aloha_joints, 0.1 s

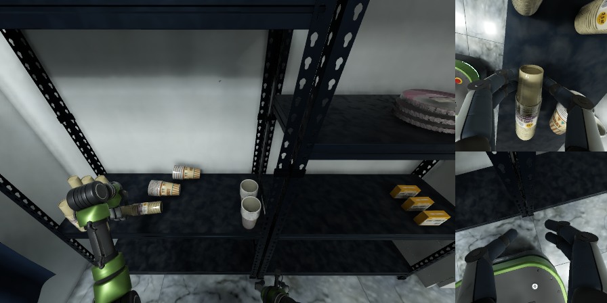R joints -3 -41 126 40 -53 76, 332 -172 432, 52 -12 -84, -18 -98 3, 44, tips 0 -31 145, 12 30 146, -12 31 146. L joints 28 15 118 14 -89 166, 536 428 641, 11 2 -99, 98 15 11, 35, tips 0 25 145, 12 -26 146, -12 -28 147. Torso joints 258. Base. Head 0 38. Camera 118 1 1277, 79 0 -62, 0 -100 0
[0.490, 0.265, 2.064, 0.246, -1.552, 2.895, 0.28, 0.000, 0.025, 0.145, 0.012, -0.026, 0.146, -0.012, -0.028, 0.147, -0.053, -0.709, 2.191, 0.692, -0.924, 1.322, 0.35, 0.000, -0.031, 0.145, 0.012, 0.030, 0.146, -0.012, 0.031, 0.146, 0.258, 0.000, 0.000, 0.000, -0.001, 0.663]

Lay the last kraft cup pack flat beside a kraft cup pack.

[0.488, 0.262, 2.075, 0.247, -1.539, 2.858, 0.16, 0.000, 0.011, 0.141, 0.012, -0.014, 0.143, -0.012, -0.015, 0.143, -0.053, -0.709, 2.191, 0.693, -0.924, 1.322, 0.35, 0.000, -0.031, 0.145, 0.012, 0.029, 0.146, -0.012, 0.031, 0.146, 0.258, 0.000, 0.000, 0.000, -0.001, 0.664]
